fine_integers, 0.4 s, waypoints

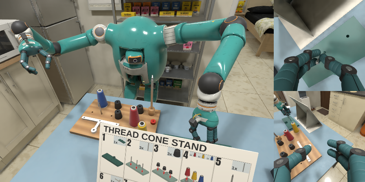R 556 -264 1127, 48 69 -53, 82 -57 0, 34, tips 0 -26 146, 12 25 147, -12 25 147. L 591 423 913, 31 7 -95, -58 -77 -25, 0, tips 0 8 145, 12 -5 145, -12 -9 147. Base. Camera 962 313 1409, -75 -27 -60, -30 95 -4
55573,-26396,112732,-21413,-11252,-11802,3413,0,-2633,14589,1151,2500,14654,-1152,2481,14657,59132,42348,91306,-27811,9708,-4060,0,0,835,14539,1152,-519,14544,-1152,-934,14714,0,0,0

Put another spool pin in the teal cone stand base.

55555,-26413,112723,-21412,-11252,-11803,3417,0,-2629,14595,1152,2460,14691,-1152,2507,14691,59132,42339,90511,-27810,9714,-4062,37,0,564,14385,1151,-475,14540,-1152,-524,14469,-2,0,0
